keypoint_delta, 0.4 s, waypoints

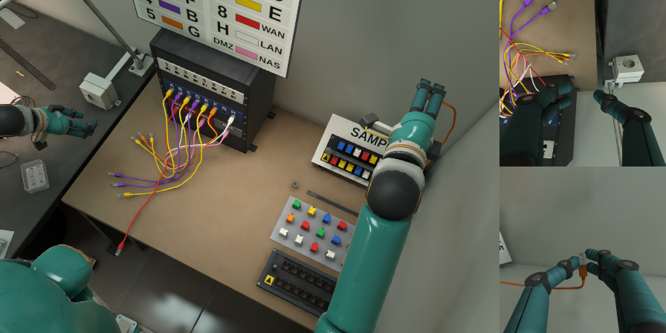R 322 582 418, 44 21 88, 8 -98 19, 6, tips 0 -12 145, 12 11 146, -12 12 146. L -419 974 599, 39 78 50, -78 -1 62, 31, tips 0 25 146, 12 -23 147, -12 -23 146. Base. Camera 1171, 3 90 43, 100 -3 0

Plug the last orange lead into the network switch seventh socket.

R338491521494528490496543493t500513494i500490496m500489495 L500500500496500503503500497t500500500i500499500m500501500 B500500500
